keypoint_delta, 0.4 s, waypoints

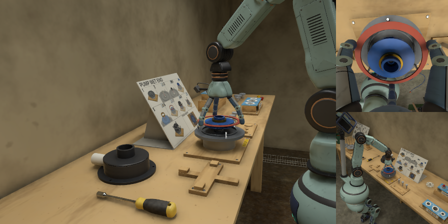R 186 257 934, 0 100 -1, 86 0 51, 142, tips 0 -88 143, 74 43 144, -74 42 144. Base. Camera 372, -1 23 97, 100 4 0

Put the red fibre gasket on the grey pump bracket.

R500508499500500501500499501t500505502i492496503m508495503 B500500500
